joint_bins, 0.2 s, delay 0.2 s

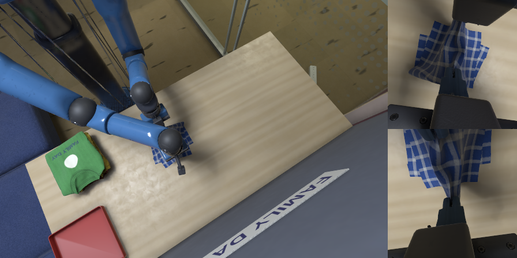R joints -38 43 59 0 -102 -141, 548 148 122, 1 0 -100, 2 100 0, 2. L joints -13 -6 131 -5 -104 9, 439 152 138, 38 0 -93, -3 -100 -1, 2. Torso joints 692. Base. Camera 721 128 993, -25 15 -96, 54 84 0

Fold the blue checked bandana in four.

128 130 122 130 130 128 38 128 128 128 128 128 128 0 128 128 128 128
